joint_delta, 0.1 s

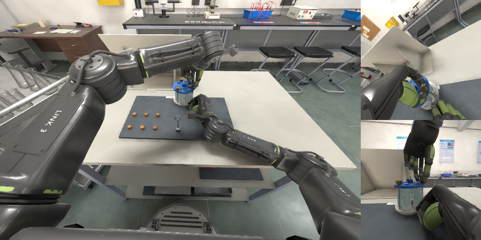R joints 49 33 -69 112 -18 -59 114, 565 -25 878, 62 53 -57, 78 -33 54, 0, tips 21 44 81, 18 45 123, 6 43 74, -10 41 66, -22 39 60. L joints 100 -1 -90 65 58 -92 86, 601 -32 964, 8 3 -100, -92 -37 -8, 23, tips 15 -28 124, 23 -66 125, 6 -65 125, -10 -39 65, -22 -39 59. Torso joints 308. Base. Head 2 48. Camera 94 4 1276, 67 3 -74, 4 -100 0

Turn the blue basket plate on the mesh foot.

R498499496492503503500501t500500500i502490495m500500500r500499501l500500501 L518504516492509501465504t500502500i500498500m500497500r500499501l500500500 B500500500
